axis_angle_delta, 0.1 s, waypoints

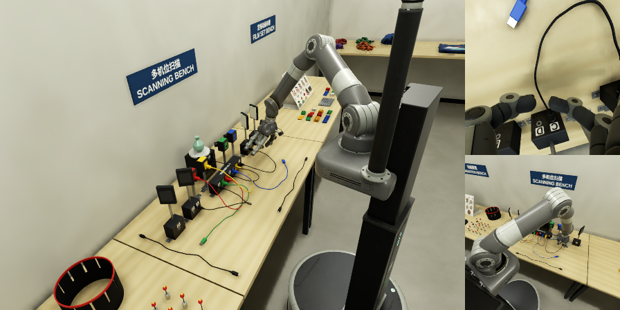R 639 -163 74, 18 10 -98, 13 98 12, 17, tips 0 -22 158, 30 124 158, 0 19 160, -30 124 157. Base. Camera -272 1027 956, 60 -60 -52, -74 -67 -8

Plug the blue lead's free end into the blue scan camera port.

position: -7.9 -0.7 0.1; rotation: -0.14 0.04 -0.99 24.5; gripper: 1.8; thumb: 0.0 0.0 0.0; index: 0.0 0.2 -0.2; middle: 0.0 0.2 0.0; ring: 0.0 0.0 0.0
base: 0.1 0.0 0.1
